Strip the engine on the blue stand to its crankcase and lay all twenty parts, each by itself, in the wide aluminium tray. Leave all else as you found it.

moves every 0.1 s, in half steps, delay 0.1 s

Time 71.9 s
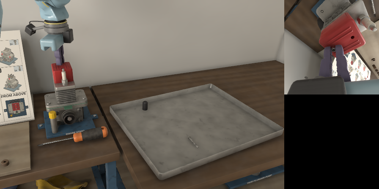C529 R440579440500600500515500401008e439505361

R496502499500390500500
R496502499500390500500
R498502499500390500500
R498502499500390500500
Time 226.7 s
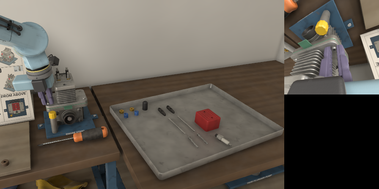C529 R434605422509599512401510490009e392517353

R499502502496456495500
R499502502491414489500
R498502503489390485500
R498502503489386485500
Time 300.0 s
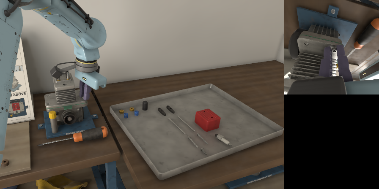C529 R457605432486599498574509434010e442511367

R498500499509452501500
R497500498513410502500
R498500496518390503500
R498502496518386503500
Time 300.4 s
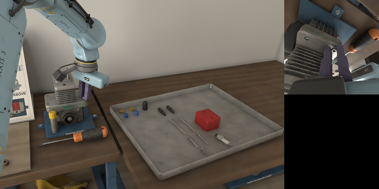C529 R457605432486599498592512463009e445511366

R501502496518388503500
R501502496518386503500
R503502495518386503500
R505502496518386503500
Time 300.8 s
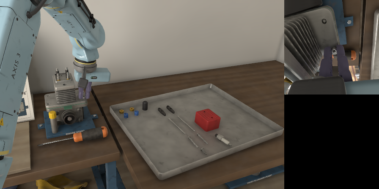C529 R457605431485599498588514546009e454509364

R505504496516386502500
R507504497516388502500
R507504500518386503500
R507504500518388503500
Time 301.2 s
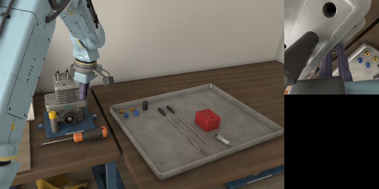C529 R457604430485599497522506597009e462510363

R508504503519388501500e534508497
R507504505518396503500e531508498
R505504503512434501500
R503504502504476501500
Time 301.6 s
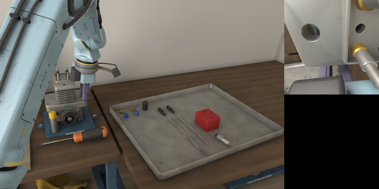C529 R458605430485599498444494582009e470511362

hold
hold
R500500500500500500500
hold
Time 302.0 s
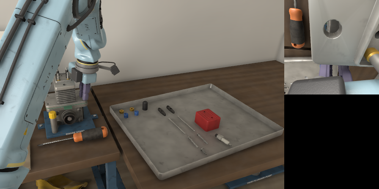C529 R458605430485599498435492575009e471511362

hold
hold
R500500500500500500510
R500500500500500500508
hold
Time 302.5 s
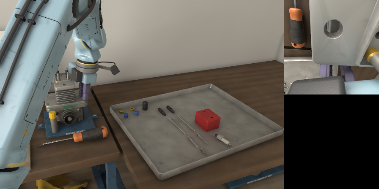C529 R458605430486599498434492575017e471511362

hold
R499500502500504500500
R500502500496536499500
R500502497491576499500
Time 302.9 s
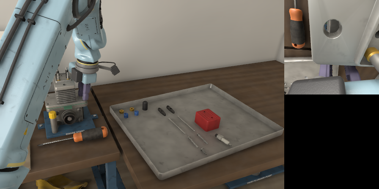C529 R458605430485599498438493578018e471511362

R497502498486602500500
R494502498484610498500
R493500500482614497500
R490500500484612498500
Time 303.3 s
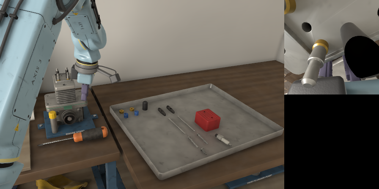C529 R458605430485599498508503600018e464510362

R493500503484612498500
R496500502484612498500
R497500505484614498500
R497500505481614499500
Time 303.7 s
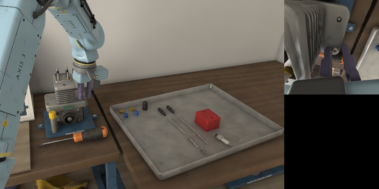C529 R456605430485599499579513560018e456509363

R497500508481614499500
R499500509484612498500
R501500508484612498500
R500500507484612498500
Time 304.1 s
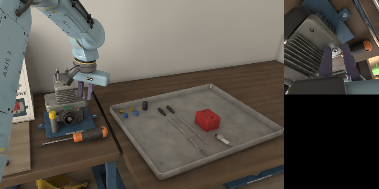C529 R456605432485599499593514467018e446510366

R501500506487584498500
R503502500493538500482
R505502496
hold
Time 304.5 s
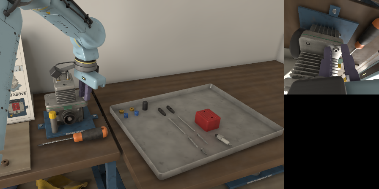C529 R457605433485599498574510434014e442511367

hold
hold
hold
hold
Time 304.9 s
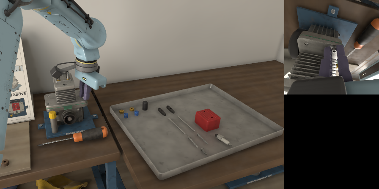C529 R457605432486599498574510434009e442511367

R497500500504470501500
R497500498512424501500
R497500498518394503500
R498500496518386503500
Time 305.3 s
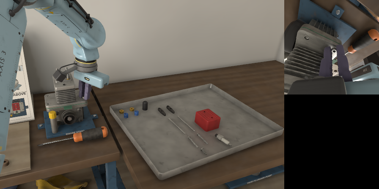C529 R457605432486599498596513475009e446510366

R498502496518384503500
R501502496518384503500
R502502497518386503500
R502502497518388503500
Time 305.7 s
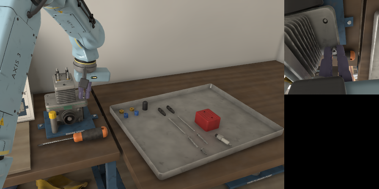C529 R457605431486599498581513557009e455509364

R504502498518386503500
R506504499516386502500
R506504499516386502500
R507504500518386503500
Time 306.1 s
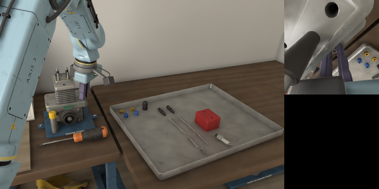C529 R457605430486599497520505598009e461510363

R506504502518388503500e535508496
R507504505518386503500
R505504503513416502500
R502504504509460501500
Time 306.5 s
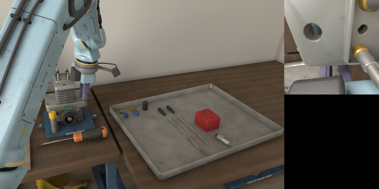C529 R458605430486599497442494581009e469511362

hold
hold
R500500500500500500500
hold
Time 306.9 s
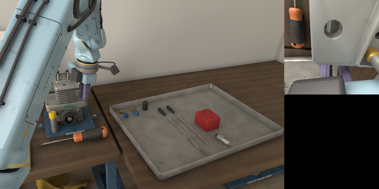C529 R458605430486599498434492575009e471512362

hold
hold
R500500500500502500510
R500500500500500500508
R499500502500500500500
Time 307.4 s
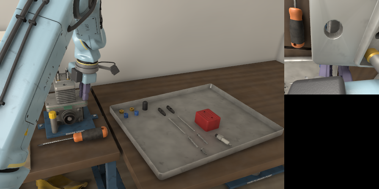C529 R458605430486599498434492575011e471511362

hold
R499500502500506500500
R500502500494540501500
R500502497490580500500
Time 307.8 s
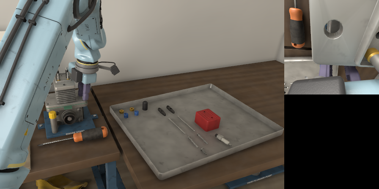C529 R458605430486599498438493578018e470511362

R497502498487602498500
R492502497484610498500
R491500499481616499500
R493500500482614497500
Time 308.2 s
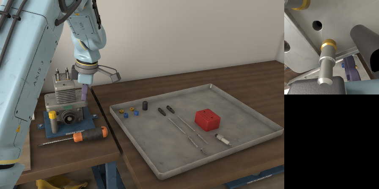C529 R458605430485599499499501600018e465510362

R493500503482612497500
R495500504484614498500
R495500507484614498500
R498500506482614497500
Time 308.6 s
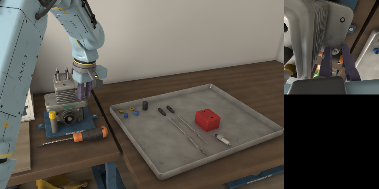C529 R456605430485599499574512566018e456509363

R499500509482612497500
R499500509484612498500
R500500507484612498500
R499500504483612500500
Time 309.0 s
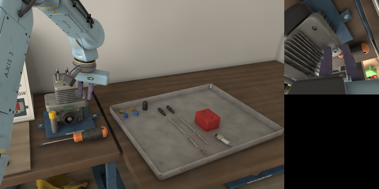C529 R456605432486599499598514486018e448510365

R500500503487580501500
R504502501494534501483
R504502498
hold
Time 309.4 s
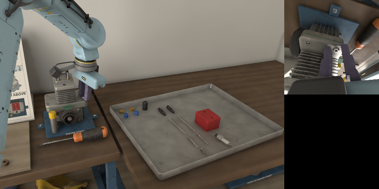C529 R456605433485599498575510434016e442511367

hold
hold
hold
hold
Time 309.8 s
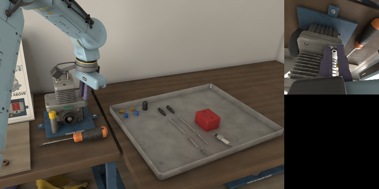C529 R457605432485599498575510434009e443511367

R497500500506466499500
R496500499512420501500
R497500498518392503500
R498500496519384504500
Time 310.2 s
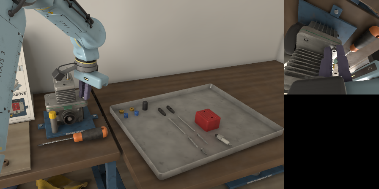C529 R457605432486599497589512456009e445511366

R498502496518384503500
R501502496518386503500
R501502496518388503500
R502502497518386503500
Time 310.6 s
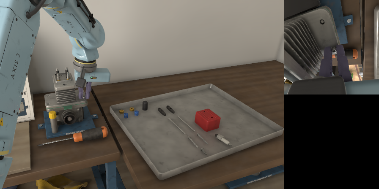C529 R457605431486599498591514540009e453509364

R504504498518386503500
R504504498518386503500
R506504499518388503500
R507504500518386503500
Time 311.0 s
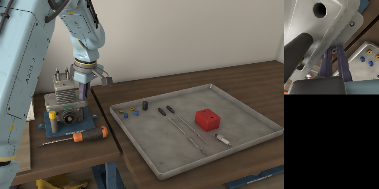C529 R457604430485599498528506596009e462510363

R506504502518386503500
R506504502518388503500
R505504503513422502500
R503504502507468500500
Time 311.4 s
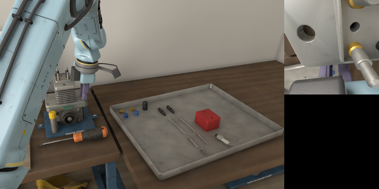C529 R458605430485599498447494584009e471512362

R502504501503492500500
hold
R500500500500500500500
hold
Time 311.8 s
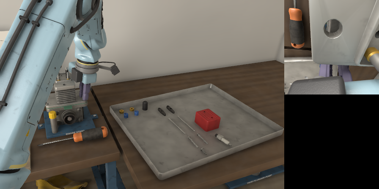C529 R458605430485599498435492575009e472512362

hold
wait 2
R500500500500500500510
R500500500500500500508
hold
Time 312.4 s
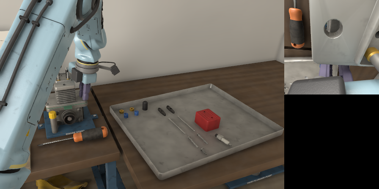C529 R458605430485599498435492575014e472512362

hold
R500500500497524500500
R500502497491566499500
R498502496487596498500
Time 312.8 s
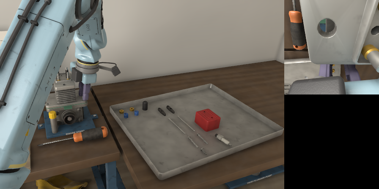C529 R458605430485599498445493583018e472512361

R495502497484604498500
R494502498484602498500
R493500500484606498500
R492500501484604498500
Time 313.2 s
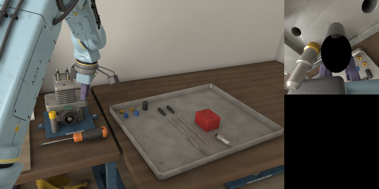C529 R458605430485599498518504598018e465510362

R493500503484606498500
R495500504484602498500
R497500505484604498500
R497500508485604497500
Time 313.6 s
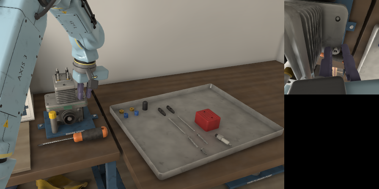C529 R456605430485599498582514556017e457509363

R500500507485604497500
R500500507486602500500
R500500507486604500500
R499500504488582499500
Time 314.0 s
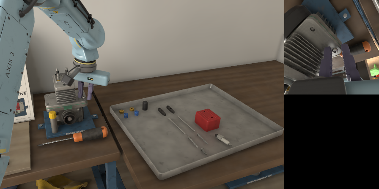C529 R456605432485599499597514480018e449510365

R502500501493538500500
R504502498497510500483
hold
hold
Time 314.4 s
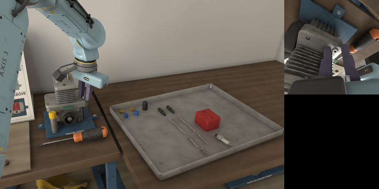C529 R456605432485599498588512454016e446510366

hold
hold
R499500502
R497500500504474501500
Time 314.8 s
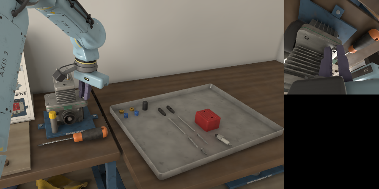C529 R457605432485599498588512454009e446510366

R498500499510430503500
R498500496516396502500
R498502496518386503500
R501502496518384503500
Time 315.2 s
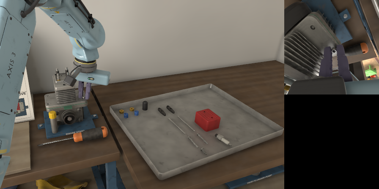C529 R456605431486599498599514509009e450510365

R502502497518386503500
R502502497518386503500
R505504496518386503500
R507504497516386502500
